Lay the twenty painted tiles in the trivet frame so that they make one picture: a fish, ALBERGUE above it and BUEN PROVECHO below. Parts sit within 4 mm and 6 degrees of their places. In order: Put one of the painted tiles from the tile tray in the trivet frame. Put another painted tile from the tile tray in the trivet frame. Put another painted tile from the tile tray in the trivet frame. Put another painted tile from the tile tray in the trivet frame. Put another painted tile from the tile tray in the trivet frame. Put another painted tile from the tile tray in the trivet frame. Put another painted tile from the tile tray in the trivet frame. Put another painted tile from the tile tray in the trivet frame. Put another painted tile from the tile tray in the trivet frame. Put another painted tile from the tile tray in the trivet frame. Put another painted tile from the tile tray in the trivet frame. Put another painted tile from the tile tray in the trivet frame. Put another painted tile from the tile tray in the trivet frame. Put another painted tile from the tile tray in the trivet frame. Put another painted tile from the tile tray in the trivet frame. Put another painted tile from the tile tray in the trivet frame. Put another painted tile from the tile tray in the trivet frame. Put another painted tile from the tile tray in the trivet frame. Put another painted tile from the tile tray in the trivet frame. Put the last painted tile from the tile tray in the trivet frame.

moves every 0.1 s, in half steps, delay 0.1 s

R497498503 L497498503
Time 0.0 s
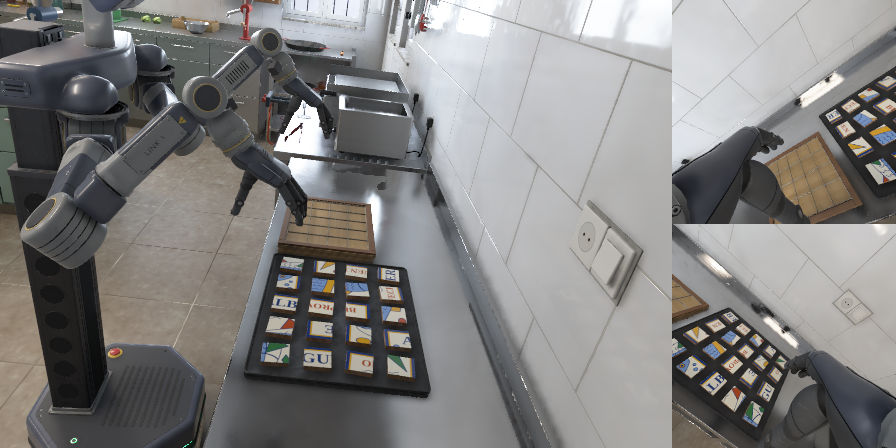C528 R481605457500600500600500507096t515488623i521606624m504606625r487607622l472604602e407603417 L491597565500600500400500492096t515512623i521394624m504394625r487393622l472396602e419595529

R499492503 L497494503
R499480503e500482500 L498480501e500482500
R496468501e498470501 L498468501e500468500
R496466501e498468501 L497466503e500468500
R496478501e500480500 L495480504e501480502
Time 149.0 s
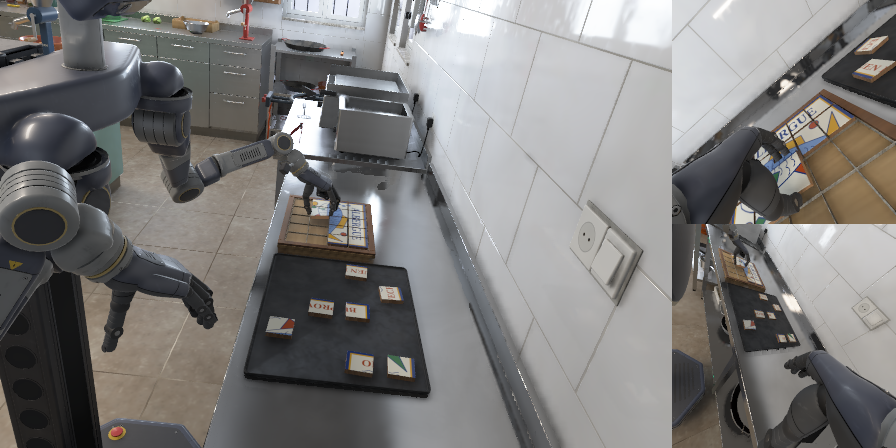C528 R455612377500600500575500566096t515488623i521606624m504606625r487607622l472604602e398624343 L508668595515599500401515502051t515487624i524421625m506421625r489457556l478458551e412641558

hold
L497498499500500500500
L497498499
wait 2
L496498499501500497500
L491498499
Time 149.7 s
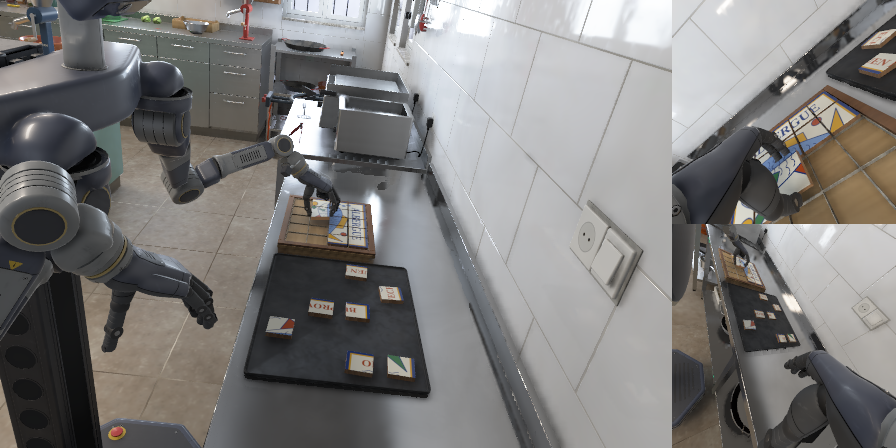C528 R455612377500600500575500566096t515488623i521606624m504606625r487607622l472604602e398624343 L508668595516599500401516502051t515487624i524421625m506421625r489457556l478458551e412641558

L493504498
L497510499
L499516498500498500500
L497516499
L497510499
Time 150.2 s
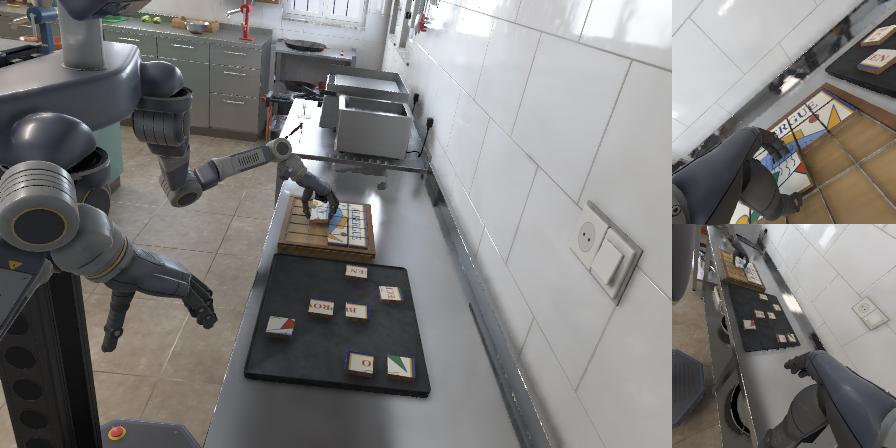C528 R455612377500600500575500566096t515488623i521606624m504606625r487607622l472604602e398624343 L507672595516599501401516501051t515487624i524421625m506421625r489457556l478458551e411643556

L496504501
hold
L497500499
hold
hold
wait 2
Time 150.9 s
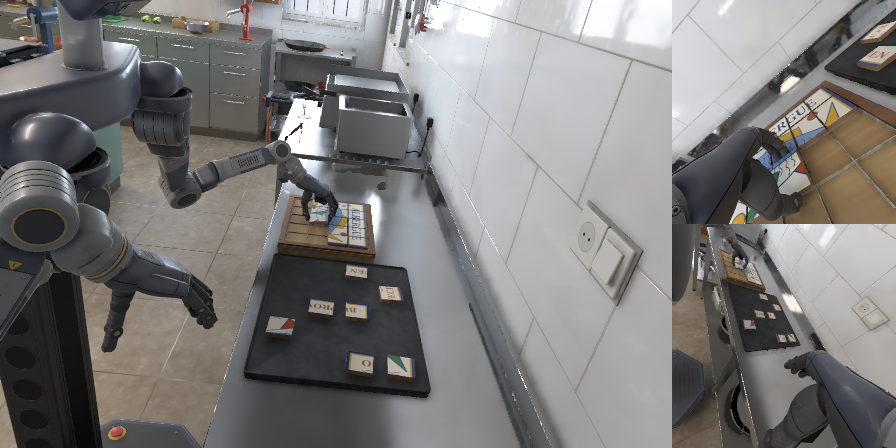C528 R455612377500600500575500566096t515488623i521606624m504606625r487607622l472604602e398624343 L507672595516599501401516501051t515487624i524421625m506421625r489457556l478458551e411643555

Lt501492500i500504500m500504500
L497498499t501500500i500501500m500501500
Lt500501500i500498500m500498500
L498496501t500502500i500497500m500497500
L498490501t500503500i500496500m500496500e496492508
L499482498500502500500t500507500i500492500m500491500r500501502l500501501
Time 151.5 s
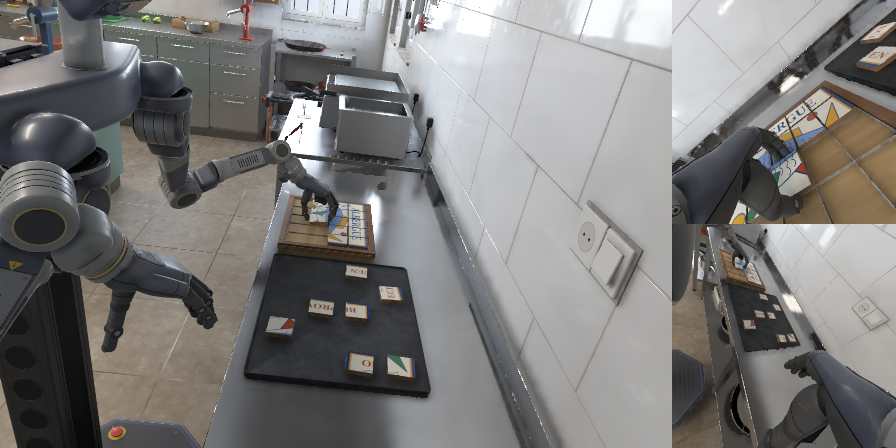C528 R455612377500600500575500566096t515488623i521606624m504606625r487607622l472604602e398624343 L507672595516599501401516501057t515490624i524418625m507418626r489457556l478458551e411642556

L496474487500506500500t500507500i500492500m500491500r500502506l501503503
L495470470500510500500r500501504l501502506
L492470450501518502500r500501503l501501504
L489476428501526502500r500501505l500500502
L487482409499532503500l500500502e491508490
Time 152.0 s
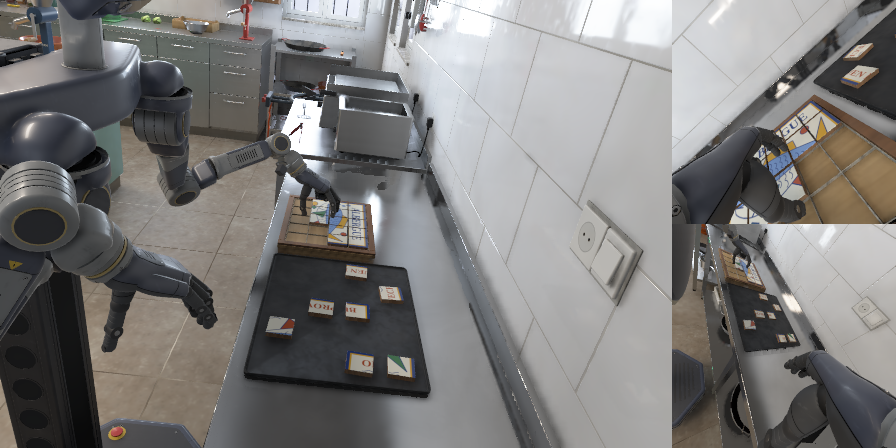C528 R455612377500600500575500566096t515488623i521606624m504606625r487607622l472604602e398624343 L505665584515599499402515514072t515497624i524410625m507409626r490460561l478460556e409643555

L487488397499536504500r500500504e492508490
L486492393501538504500e496508487
L486496393501538504500r500500501l501500502e499510485
L487500395499538504500e502510487
L486500393499538504500e507508489
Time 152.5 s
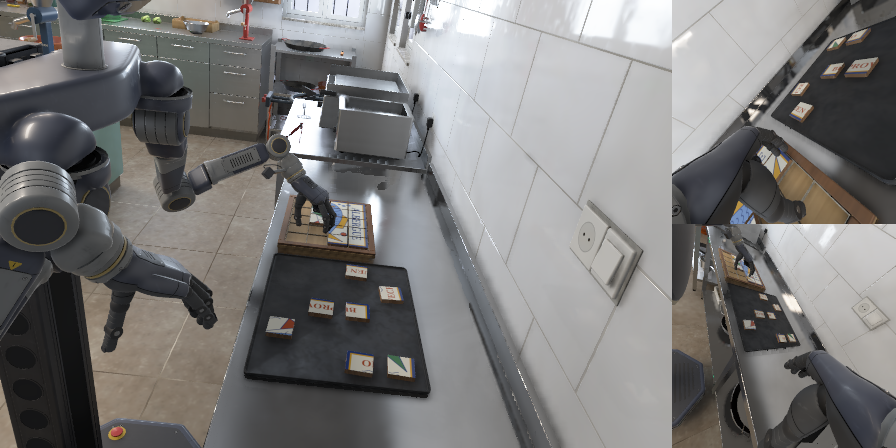C528 R455612377500600500575500566096t515488623i521606624m504606625r487607622l472604602e398624343 L502663555510599496412511547072t515497624i524410625m507409626r490460566l479460559e408645552

L486498393501538504500e510506491
L486498393501538504500e513506494
L487500395501538502500e516504497
L486500393501538502500
L486498393501538504500
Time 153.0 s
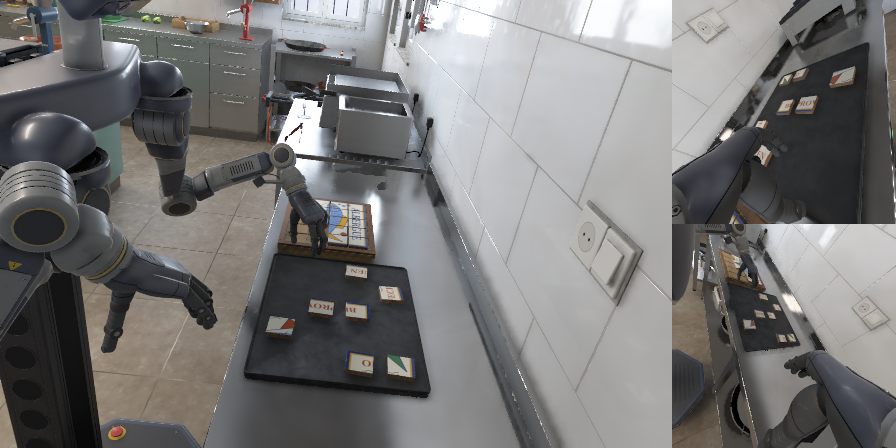C528 R455612377500600500575500566096t515488623i521606624m504606625r487607622l472604602e398624343 L498663523505600495437507578072t515497624i524410625m507409626r490460566l479460559e412647550

L487498395503538503500
L487500395503538501500
L484500394503538501500e547492508
L484498394503538501500
L486498393503538501500
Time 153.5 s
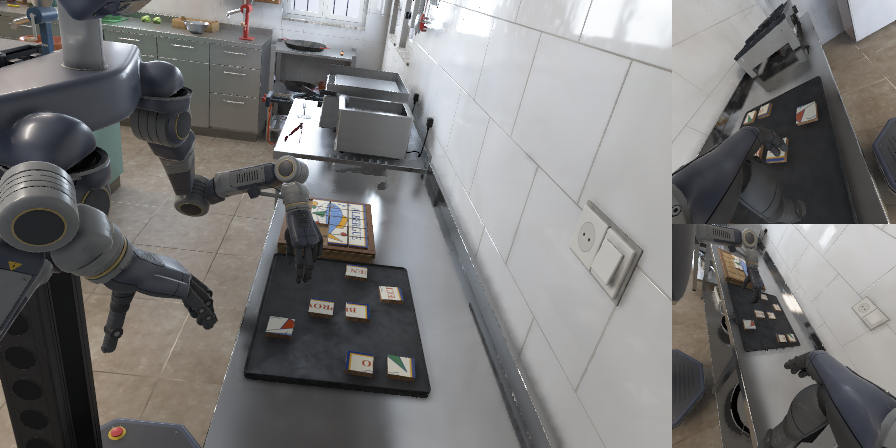C528 R455612377500600500575500566096t515488623i521606624m504606625r487607622l472604602e398624343 L494663494501600497469503595072t515497624i524410625m507409626r490460566l479460559e425645551

L487504395503536501500
L486510397503536501500
L486518406502534499500
L488522418500530500500e556490480
L491524440500522500500
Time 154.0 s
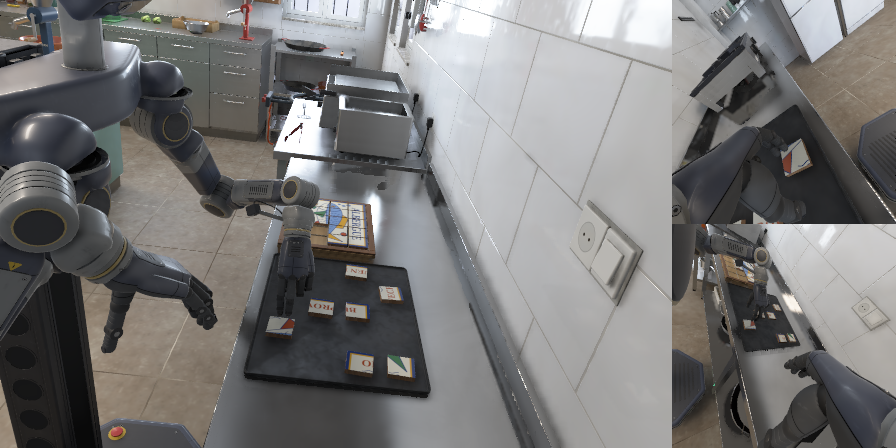C528 R455612377500600500575500566096t515488623i521606624m504606625r487607622l472604602e398624343 L491667470500600500498500600072t515497624i524410625m507409626r490460566l479460559e444642547

L493522460500514500500
L495516478
L498510492499502498500
L497504499499502498500
L498500501
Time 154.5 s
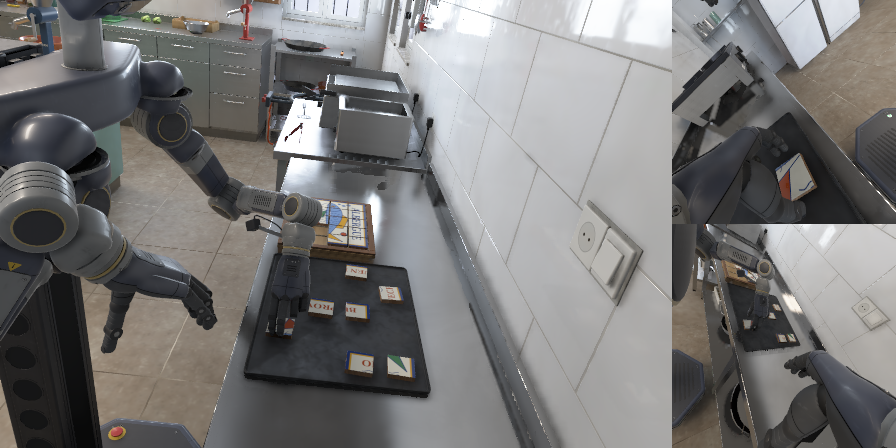C528 R455612377500600500575500566096t515488623i521606624m504606625r487607622l472604602e398624343 L491671464500600500505500600072t515497624i524410625m507409626r490460566l479460559e447642544

hold
hold
L501510504t500496500i499505500m500504500
L503520503t500495500m500505500
L503520503i500505500m500505500
L501514502t500495500i500505500m500505500
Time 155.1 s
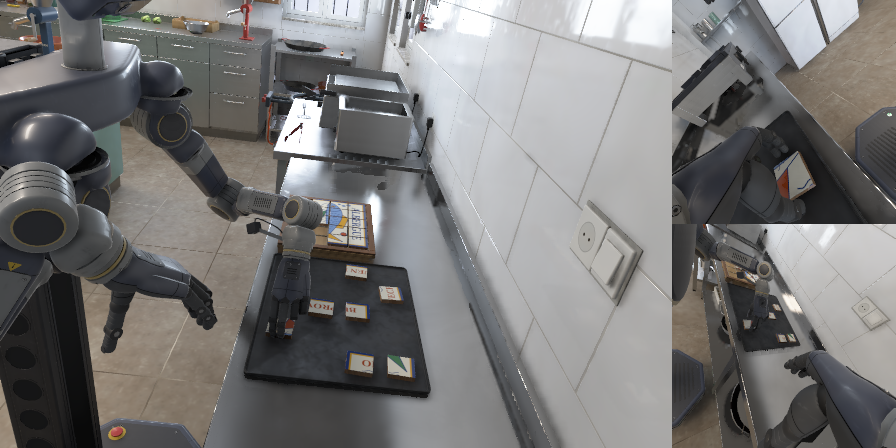C528 R455612377500600500575500566096t515488623i521606624m504606625r487607622l472604602e398624343 L491674464500600500506500600065t516494624i523415625m507413626r490460566l479460559e446643544

L498508501t499496500i500505500m500505500
Lt499496500i500505500m500505500
Lt500496500i500505500m500505500
Lt500496500i500505500m500505500
Lt500501500i500499500m500506500
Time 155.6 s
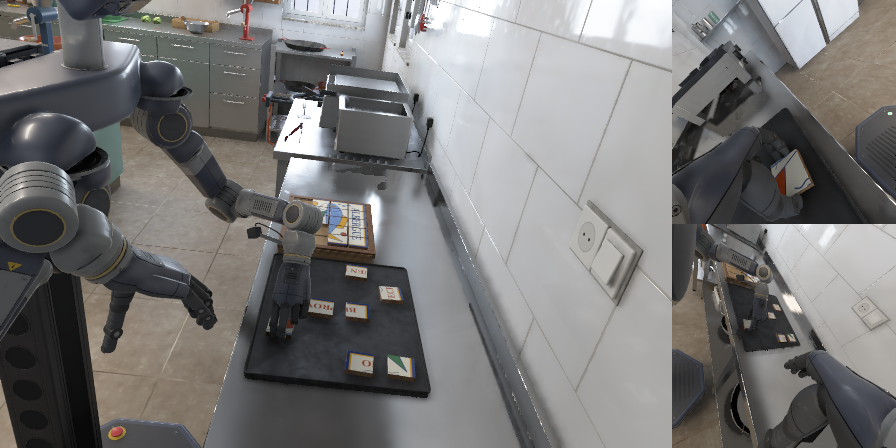C528 R455612377500600500575500566096t515488623i521606624m504606625r487607622l472604602e398624343 L492675464500600500506500600054t515489624i524421625m506420626r490460566l479460559e445643544

Lt500497500i500501500m500502499
Lt501490500i500504500m500503499r500499498l500500499
Lt501483498i499507499m500505498r500500497l500500497
hold
Lt501484498i499508499m500508498r500500497
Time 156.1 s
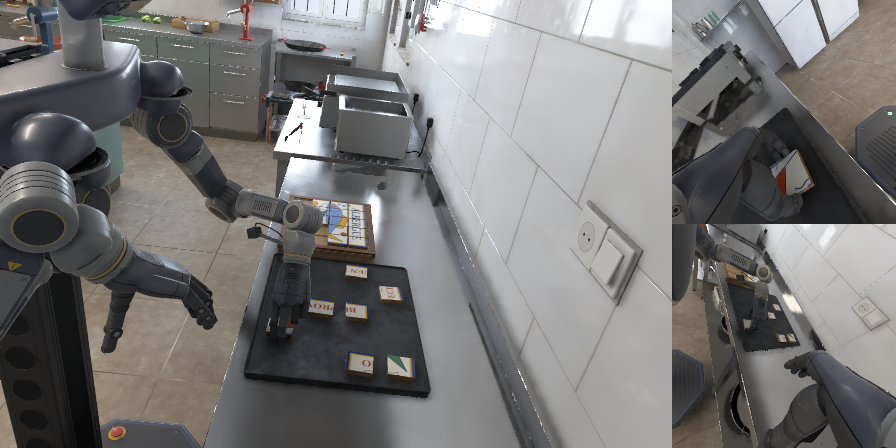C528 R455612377500600500575500566096t515488623i521606624m504606625r487607622l472604602e398624343 L492675464500600500506500600051t515487624i524421625m507421625r490460563l478460557e445643544

L499496503r500500497l501499498
L499488503i500509499l501499498
L497476503t500485498r500500497l501499498
L498464513498496501500
L502456527498488501500r500499497l500500498
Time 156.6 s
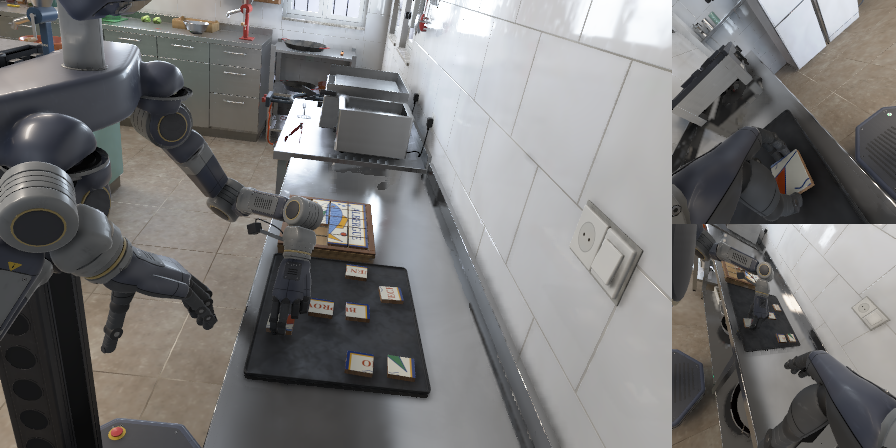C528 R455612377500600500575500566096t515488623i521606624m504606625r487607622l472604602e398624343 L492670466500600499503501600051t515488624i524422625m507421625r490460559l479459554e446643545

L505458549498480501500
L507464567498474501500e463498529
L508474584498468501500t501485498i499508499r500499498l500499498e446504528
L511484593497464499500e435510519
L510492596497462499500e430514510
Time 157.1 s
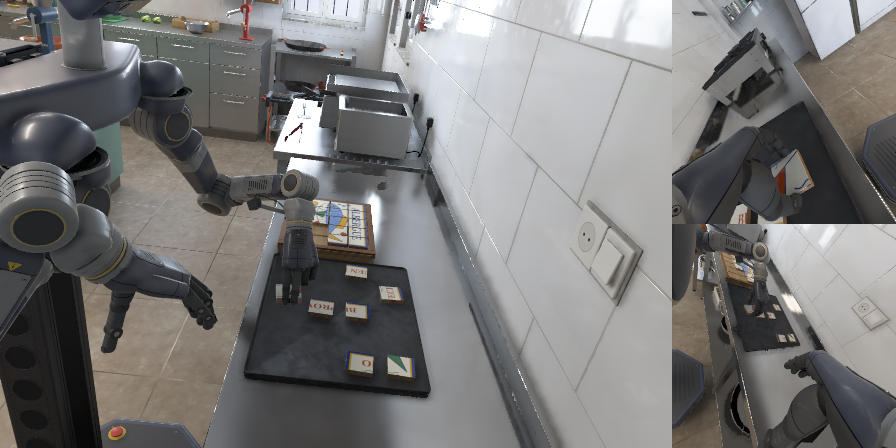C528 R455612377500600500575500566096t515488623i521606624m504606625r487607622l472604602e398624343 L494662484501600497478503598051t515488624i524422625m507421625r490459556l478459551e434644551

L510496596497462499500r500498499e434514503
L510500596497464499500e441512498
L510500596497464499500e448510496
L511500597497462499500e454506494
L512500595497462499500
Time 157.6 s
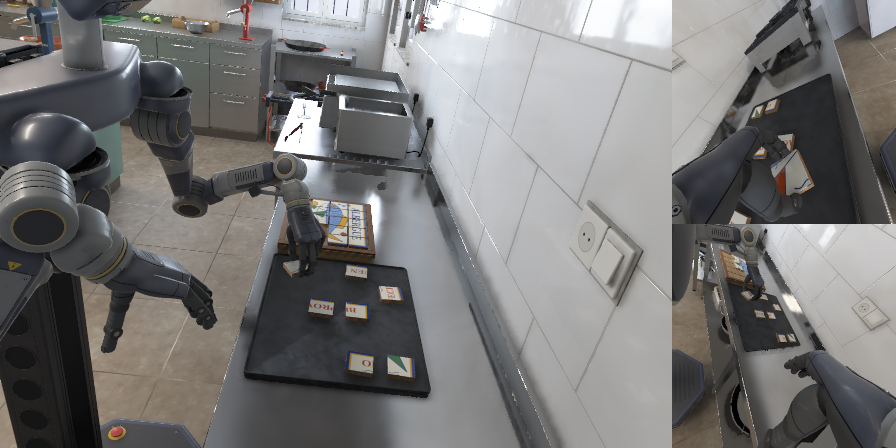C528 R455612377500600500575500566096t515488623i521606624m504606625r487607622l472604602e398624343 L498662510503600495445506583051t515488624i524422625m507421625r490457556l478458551e418647550

L512500595497462499500
L510500596497462499500
L510498596499462498500
L510498596499462496500t502485498e482498502
L510500596499462496500e485496505
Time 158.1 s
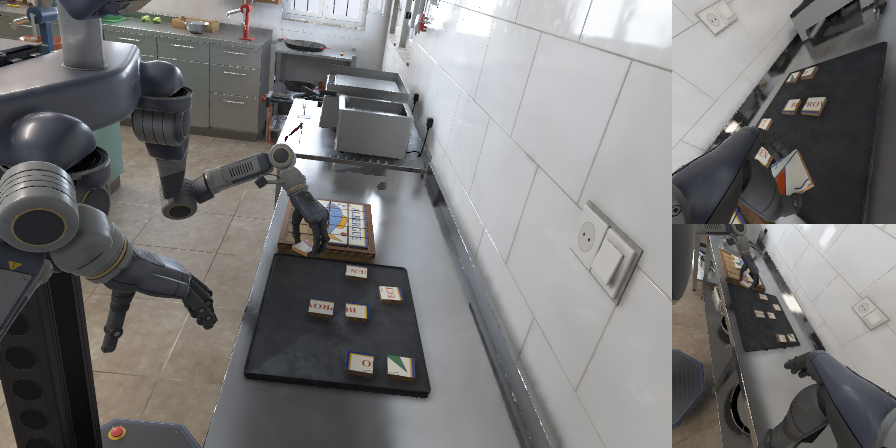C528 R455612377500600500575500566096t515488623i521606624m504606625r487607622l472604602e398624343 L501662536507600494419509558051t515488624i524422625m507421625r490457556l478458551e411648548

L509500594499462496500e489496504
L509498594499462496500
L510498596499462496500
L510502596499462498500
L511508591501464497500
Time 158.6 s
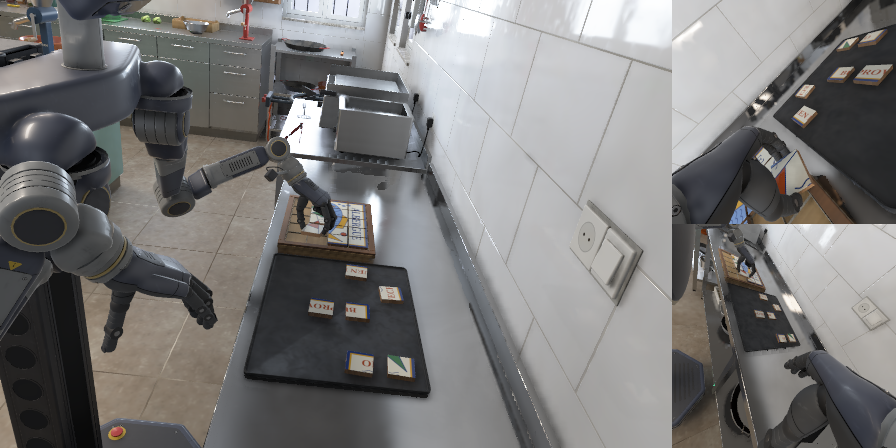C528 R455612377500600500575500566096t515488623i521606624m504606625r487607622l472604602e398624343 L505663565512599496403513523051t515488624i524422625m507421625r490457556l478458551e409646550

L508514584501466496500e499496504
L506518572501470496500e497498505
L505518553501478497500e501500502
L503516535502486499500
L500512519500492500500
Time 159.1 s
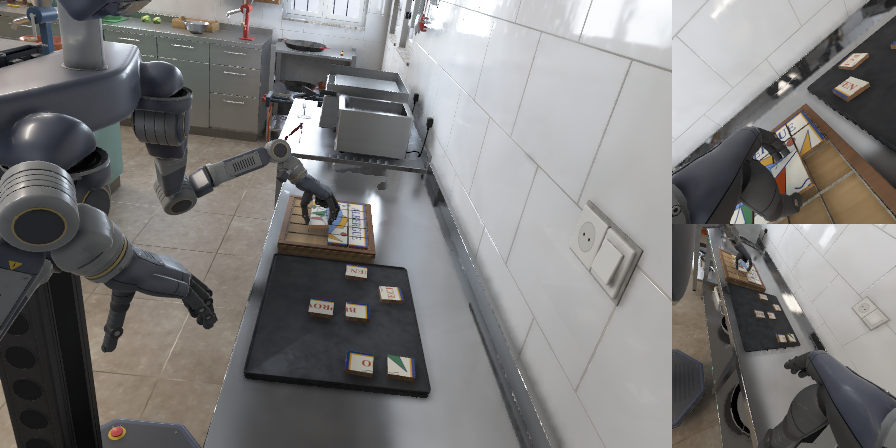C528 R455612377500600500575500566096t515488623i521606624m504606625r487607622l472604602e398624343 L507667580514599499401514502051t515488624i524422625m507421625r490457556l478458551e409646551

L498506507499496498500
L499502503
hold
hold
hold
L495498497502500499500
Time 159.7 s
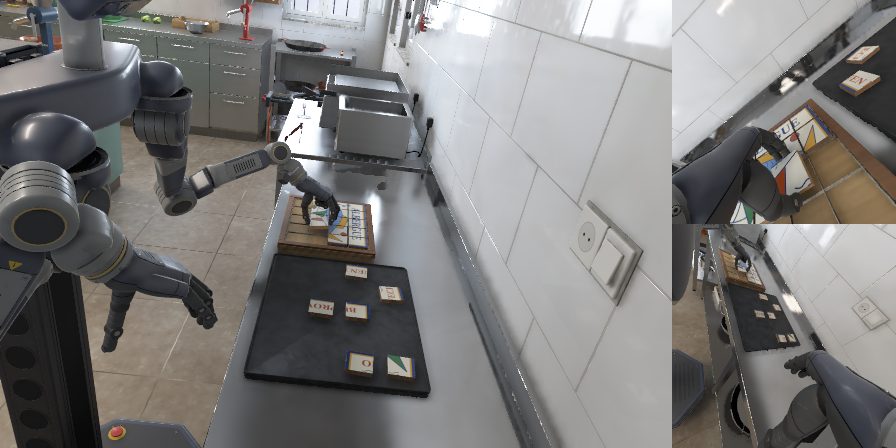C528 R455612377500600500575500566096t515488623i521606624m504606625r487607622l472604602e398624343 L508669581515599499401515501051t515488624i524422625m507421625r490457556l478458551e409646550

L494498494504500499500
L494502496
L497508499
L497514499
L497514499
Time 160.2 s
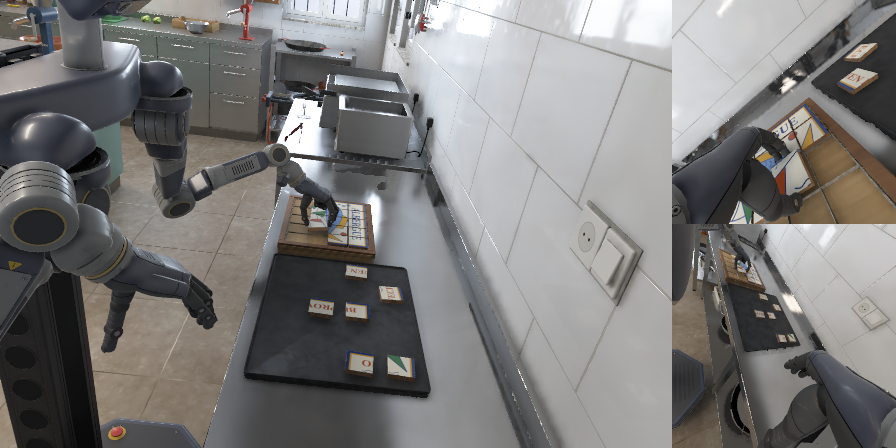C528 R455612377500600500575500566096t515488623i521606624m504606625r487607622l472604602e398624343 L507671580516599501401516501051t515488624i524422625m507421625r490457556l478458551e409648548

L498510501
L498504501
L497502499
hold
hold
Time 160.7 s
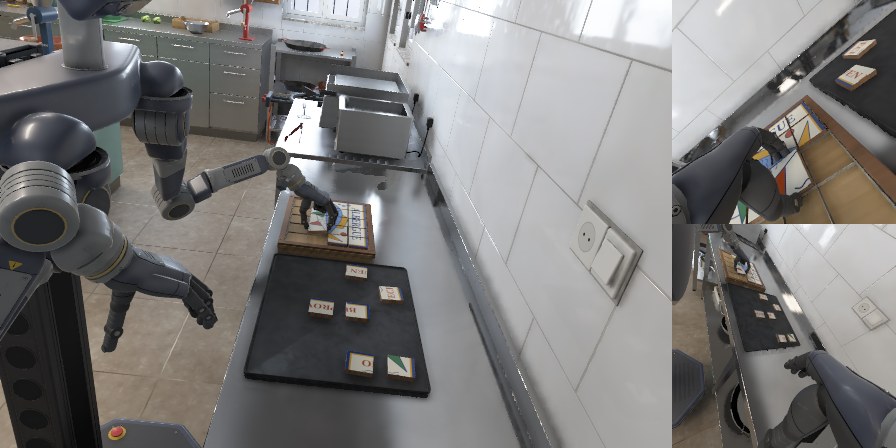C528 R455612377500600500575500566096t515488623i521606624m504606625r487607622l472604602e398624343 L507672580516599501401516501051t515488624i524422625m507422625r490457556l478458551e409648547

L498498501t500488499i499506499m499506499
L498496501t500496500i500502500m500502500
Lt500501500i500499500m500499500
L498496501t500502500i500498500m500498500
L498490501t500503500i500496500m500497500
L499482496t500504500i500496500m500496500
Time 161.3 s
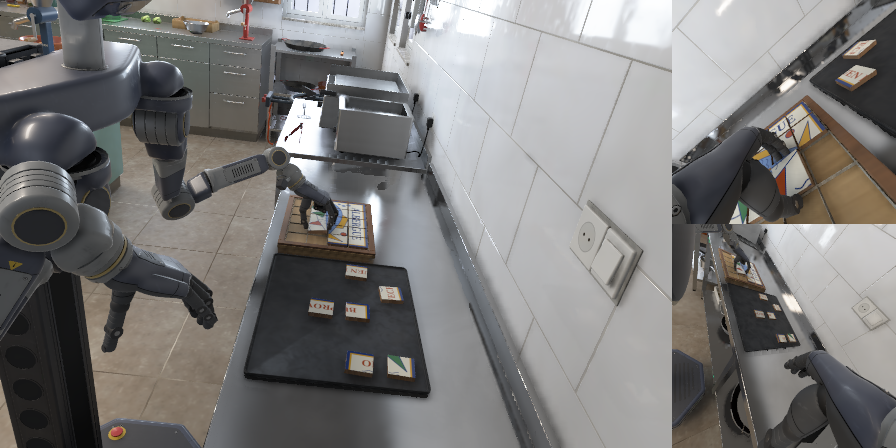C528 R455612377500600500575500566096t515488623i521606624m504606625r487607622l472604602e398624343 L507671580516599501401516501056t515490624i524419625m507419625r490457556l478458551e409648548

L502476487t500507500i500490500m500490500r500502504l500501504
L508472472i500492500l500501503
L517472450501500502500r500502507l501502506
L525476429499502503500t500501500l500501503e512500498
L530482410499502503500l500500503e518502496
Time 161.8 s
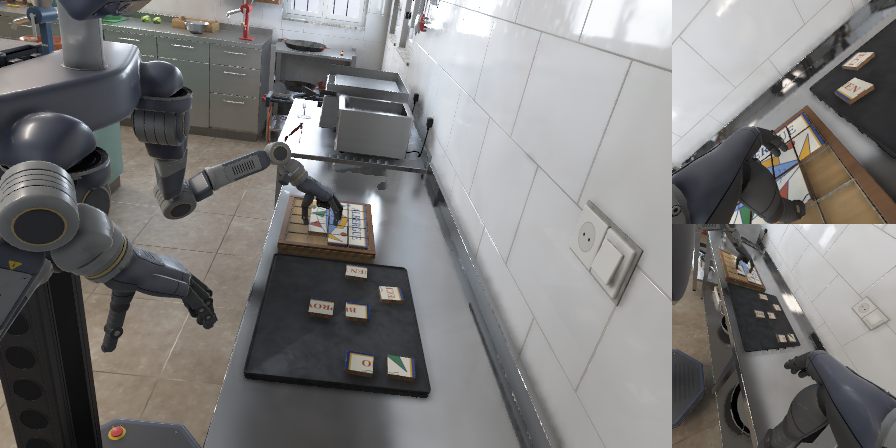C528 R455612377500600500575500566096t515488623i521606624m504606625r487607622l472604602e398624343 L511665570515599500401515501072t515497624i524410625m507410625r490459562l478460556e411648548

L533488401499502504500r500500502l500500502
L535492396r500500502
L535496396501502502500r500500502
L535500396501502502500r500500502l501500501
L536500398499502503500e544496500
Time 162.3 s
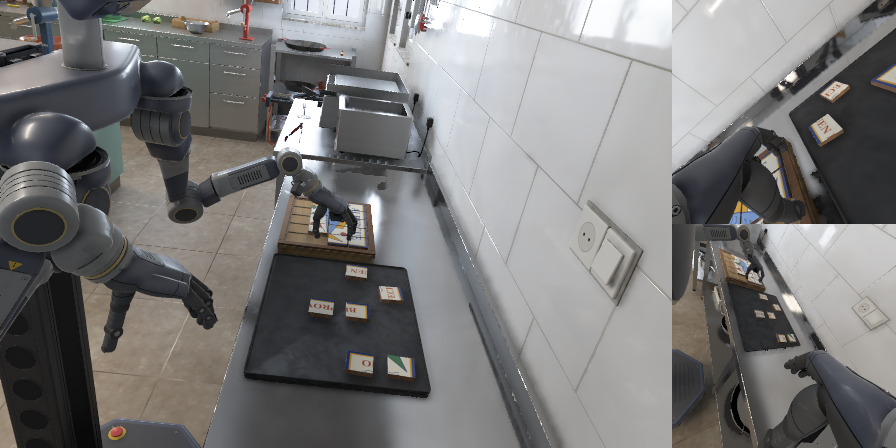C528 R455612377500600500575500566096t515488623i521606624m504606625r487607622l472604602e398624343 L519663544512599500401512503072t515497624i524410625m507410625r490459565l478460558e419649545

L536498398499502503500e551492507
L536498398499502504500l500501501e558490504
L536498398e565488498
L536498398501502502500e569484492
L534500398501502502500e572482489
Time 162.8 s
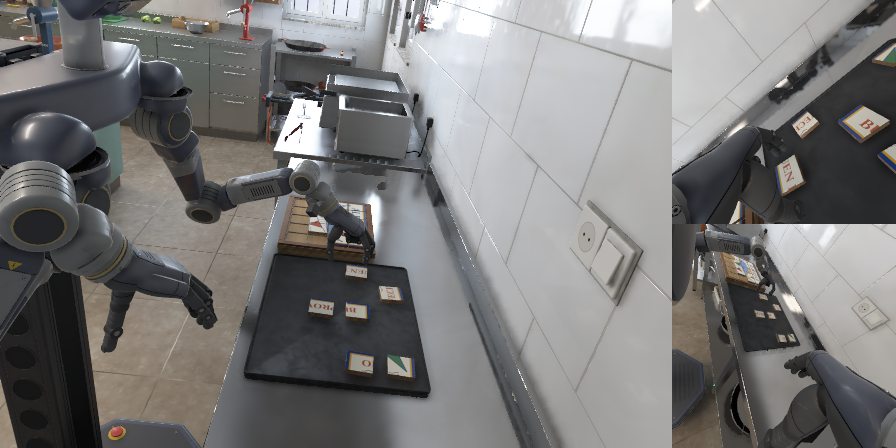C528 R455612377500600500575500566096t515488623i521606624m504606625r487607622l472604602e398624343 L531663513508600500400508505072t515497624i524410625m507410625r490459566l479461560e436646545

L534500398499502503500e577478483
L536498398499502503500
L536498398499502503500
L534498396499502503500
L534498398501502502500
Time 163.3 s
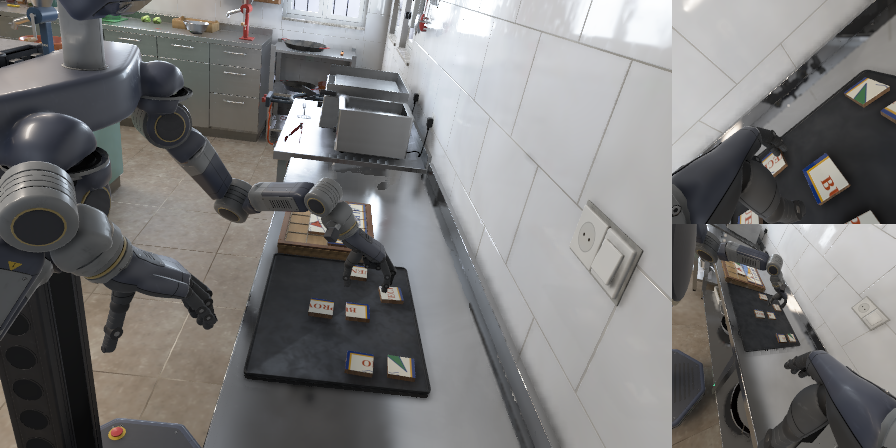C528 R455612377500600500575500566096t515488623i521606624m504606625r487607622l472604602e398624343 L540663488505600500400505506072t515497624i524410625m507410625r490459566l479461560e457639537

L536498398501502502500e572462445
L536500398499502503500e569458440
L534504398499502503500
L533508401499502503500
L531516408
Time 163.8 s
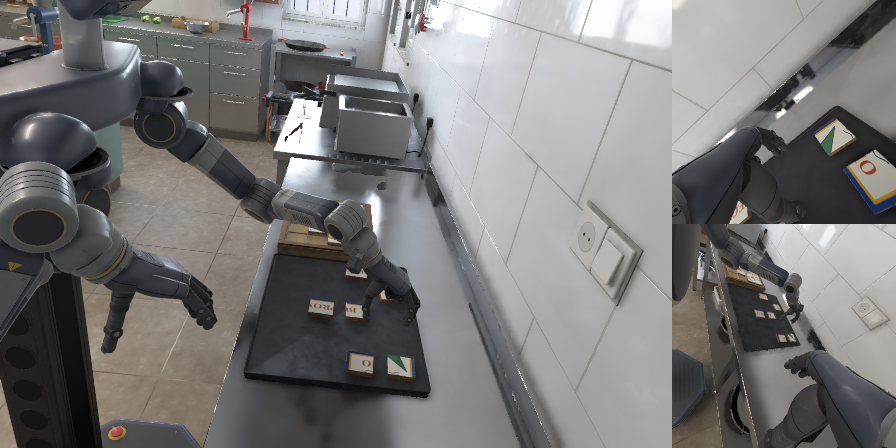C528 R455612377500600500575500566096t515488623i521606624m504606625r487607622l472604602e398624343 L551664457501600500400501508072t515497624i524410625m507410625r490459566l479461560e475629519

L527522422498500501500
L520524445
L514522464500502500500
L507516483
L502508493
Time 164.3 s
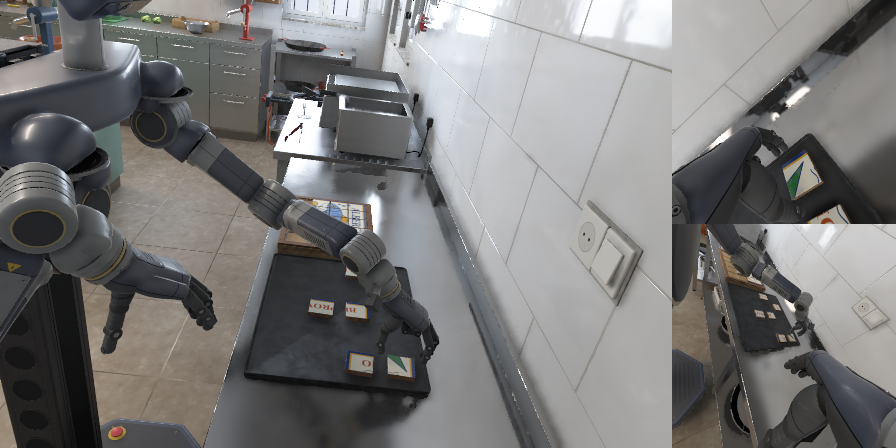C528 R455612377500600500575500566096t515488623i521606624m504606625r487607622l472604602e398624343 L556670442500600500400500509072t515497624i524410625m507410625r490459566l479461560e479624505

hold
hold
hold
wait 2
L497498505
hold
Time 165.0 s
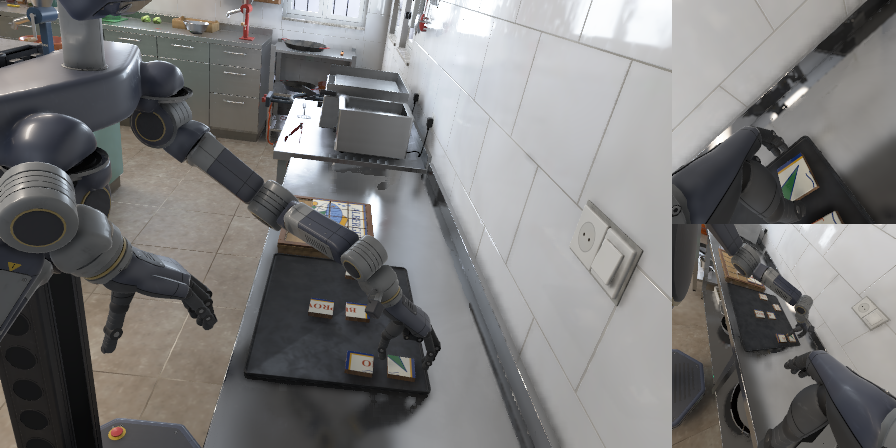C528 R455612377500600500575500566096t515488623i521606624m504606625r487607622l472604602e398624343 L556670442500600500400500509072t515497624i524410625m507410625r490459566l479461560e478624505

hold
hold
L496510501t500495500i500505500m500505500
L496520501
L496522501t500495500i500505500m500505500
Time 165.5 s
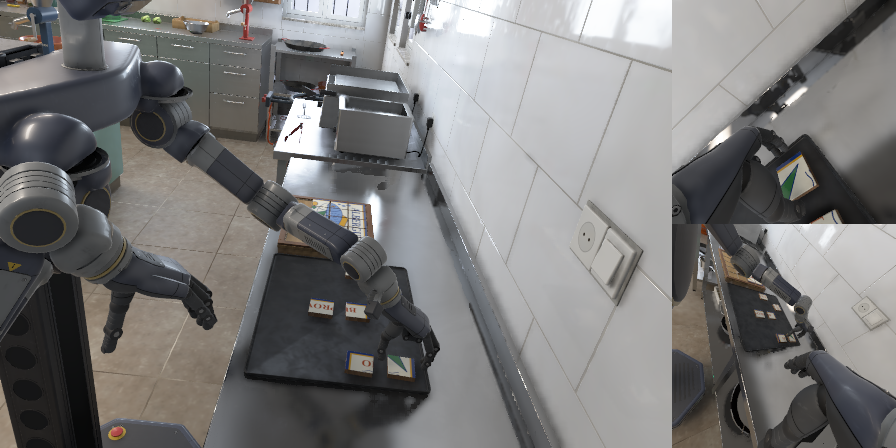C528 R455612377500600500575500566096t515488623i521606624m504606625r487607622l472604602e398624343 L556673442500600500400500509065t515494624i524413625m507413625r490459566l479461560e478625505

L498514501498498501500t500495500i500505500m500505500
L499506503t500495500i500505500m500505500
L499500503500500500500t500495500i500505500m500505500
Lt500496500i500505500m500505500
Lt500501500i500505500m500505500
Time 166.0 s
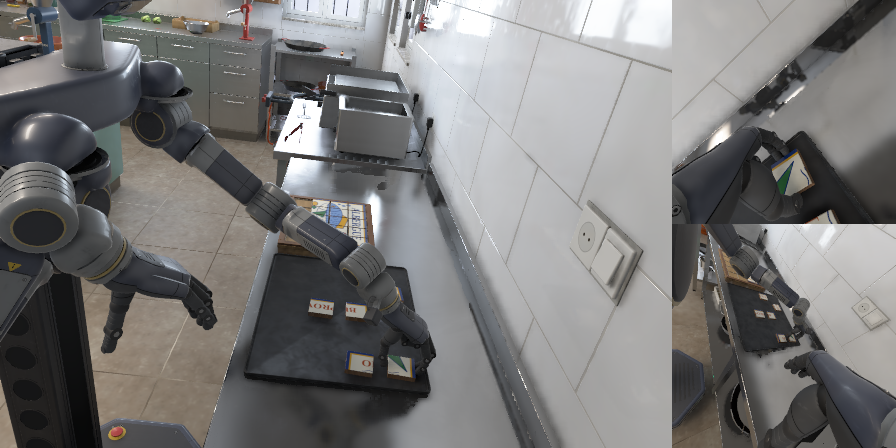C528 R455612377500600500575500566096t515488623i521606624m504606625r487607622l472604602e398624343 L556675442500600500400500508054t515489624i524420625m507420626r490459566l479461560e478626504

Lt500497500i500501500m500501500
Lt500490499i499502500m500503499r500500498l500499498
Lt501483498i499504499m500504498r500500497l501500497
Li499506499m499506498l501499497
Lt501485498i500509499m499508498r500500497l501499497
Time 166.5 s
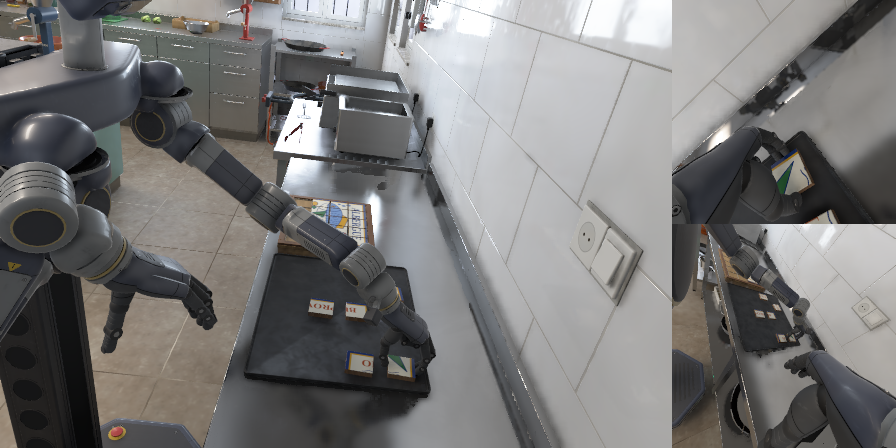C528 R455612377500600500575500566096t515488623i521606624m504606625r487607622l472604602e398624343 L556675442500600500400500508052t515486624i524420625m507420625r490460563l479461557e478626504

Lr500500497
Ll500500498
L498488501m500508499r500500497l500500498
L497476503e507490508
L492462515500504500500i499508499r499500497l500499498
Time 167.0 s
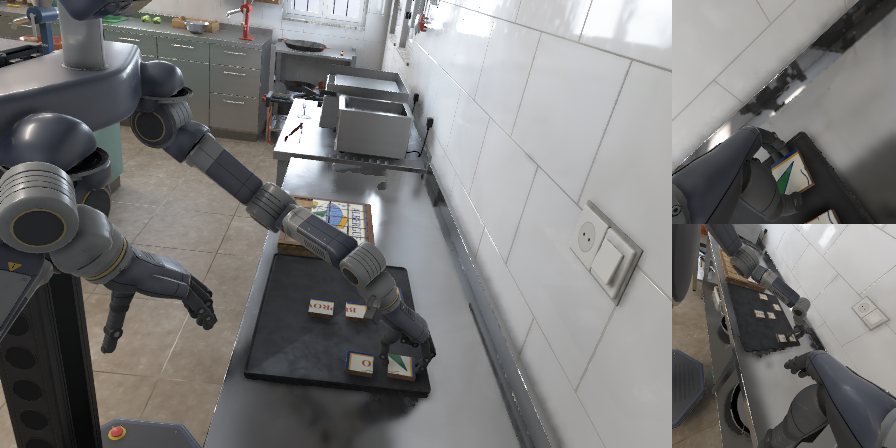C528 R455612377500600500575500566096t515488623i521606624m504606625r487607622l472604602e398624343 L556673442500600500400500508051t515487624i524421625m506421625r491460559l479460554e478625505

L487456532500510500500
L479458551498518501500
L472464570500524500500r500499498l500499498
L465474587501530502500
L460484597501534502500e460524589
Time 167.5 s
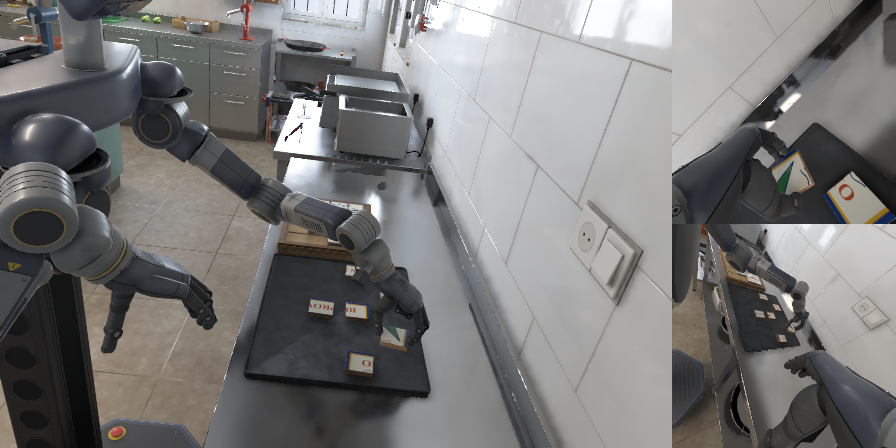C528 R455612377500600500575500566096t515488623i521606624m504606625r487607622l472604602e398624343 L549663460500600500404500529051t515487624i524421625m506421625r490459556l478458551e474629522

L458492602501534502500r500498499e451522588
L458496602501536502500
L458500602501536504500
L458502602501536504500
L459500600501534502500
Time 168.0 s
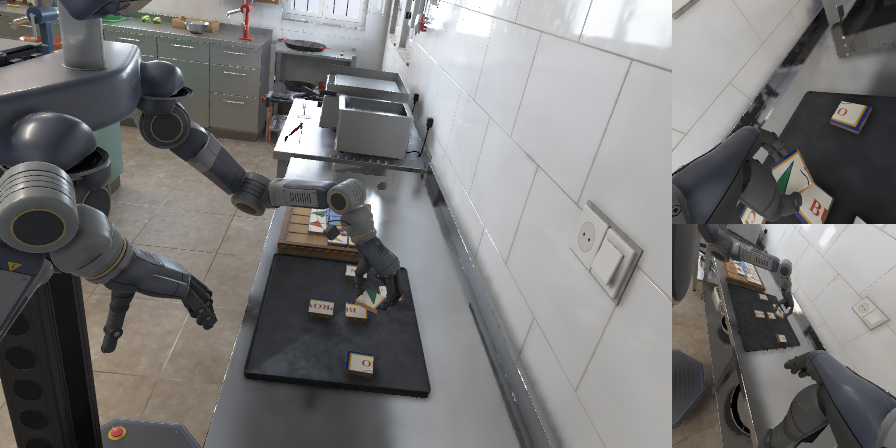C528 R455612377500600500575500566096t515488623i521606624m504606625r487607622l472604602e398624343 L538662487498600501419498559051t515487624i524421625m506421625r490457556l478458551e459635542

L459500602501534502500e452502552
L459500602501536502500
L459500602501536502500
L459498602501536502500
L459498602503536501500
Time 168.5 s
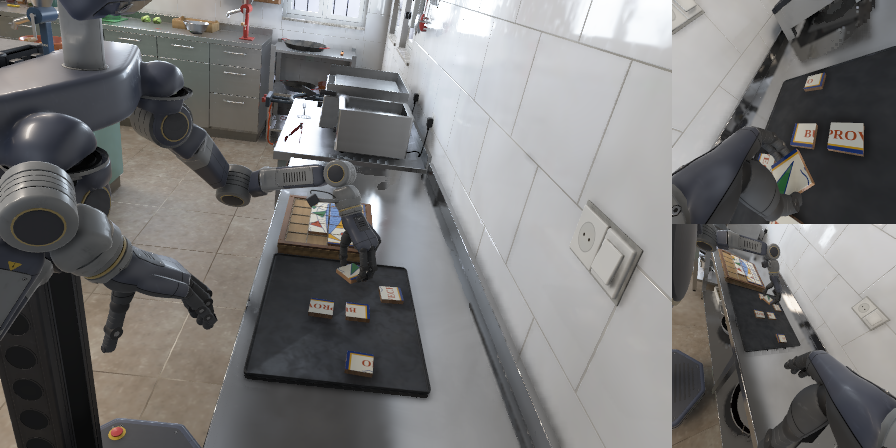C528 R455612377500600500575500566096t515488623i521606624m504606625r487607622l472604602e398624343 L528662512498600502440497580051t515487624i524421625m506421625r490457556l478458551e446636554

L459500602503536501500
L457500600503534501500e480478534
L457500600503534501500e482472535
L459500602503536501500
L459504600503536501500
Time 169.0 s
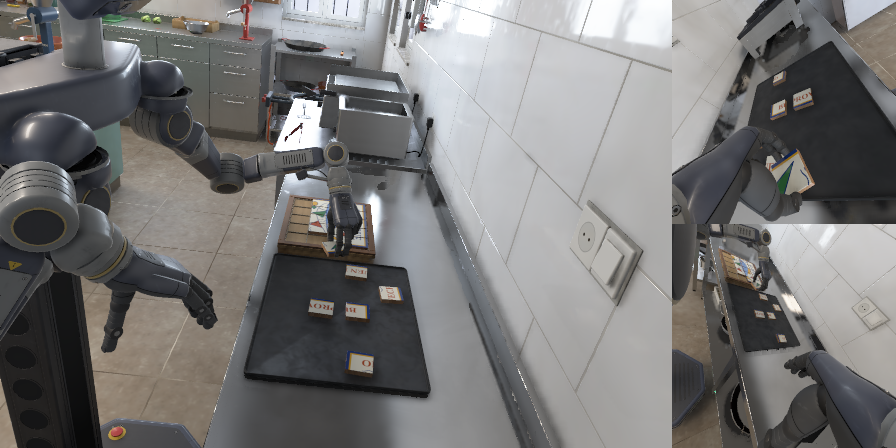C528 R455612377500600500575500566096t515488623i521606624m504606625r487607622l472604602e398624343 L516663543499600505473495596051t515487624i524421625m506421625r490457556l478458551e440630563

L460508597503534501500
L463514588503532501500
L468518576500528500500
L474520557502520499500
L483518539503514501500
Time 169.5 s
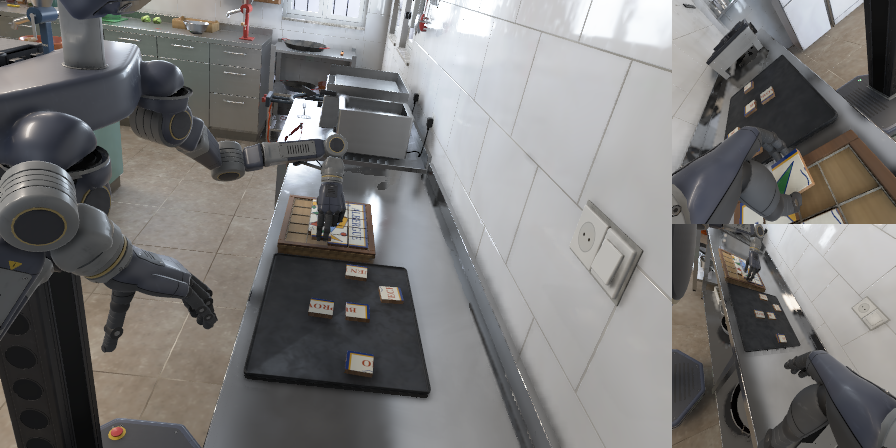C528 R455612377500600500575500566096t515488623i521606624m504606625r487607622l472604602e398624343 L508667562500600505496495600051t515487624i524421625m506421625r490457556l478458551e439625567

L490514522503508501500
L496508508t500485498
L496502501
hold
hold
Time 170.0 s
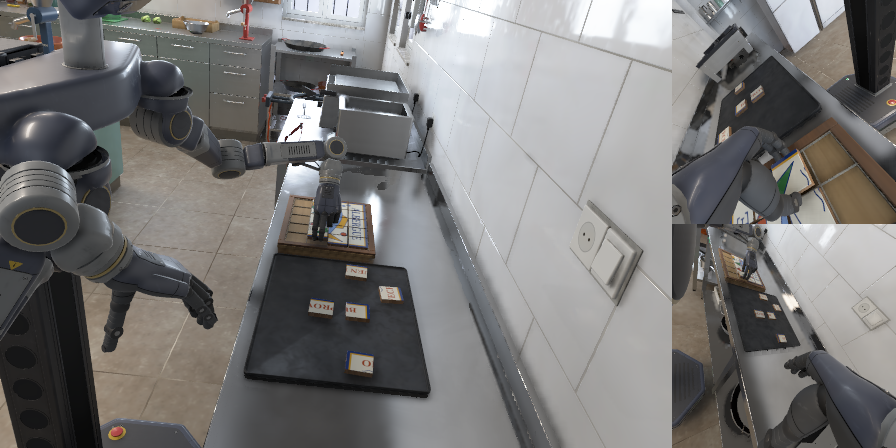C528 R455612377500600500575500566096t515488623i521606624m504606625r487607622l472604602e398624343 L507669565500600506500494600051t515487624i524421625m506421625r490457556l478458551e439624568

hold
hold
L499498498
L501498496
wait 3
L498502501500502500500
